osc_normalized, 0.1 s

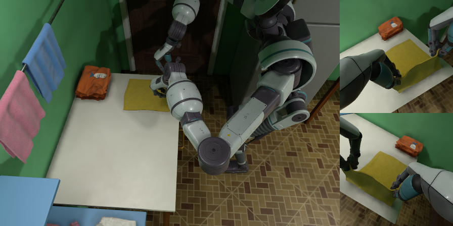R 597 -90 901, -25 16 -96, 97 10 -23, 0, tips 20 48 154, 35 62 155, 4 59 154. L 592 97 909, -27 -16 -95, -96 11 25, 0, tips 21 -45 154, 32 -62 155, 5 -59 153. Base. Camera 523 997 1963, 2 -59 -81, -100 -6 1

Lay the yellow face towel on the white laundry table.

[0.045, 0.000, -0.027, -0.002, 0.026, 0.001, 1.00, 0.000, 0.000, 0.000, 0.000, 0.000, 0.000, 0.000, 0.000, 0.000, 0.045, 0.003, -0.030, 0.005, 0.026, -0.001, 1.00, 0.000, 0.000, 0.000, 0.000, 0.000, 0.000, 0.000, 0.000, 0.000, 0.000, 0.000, 0.000]
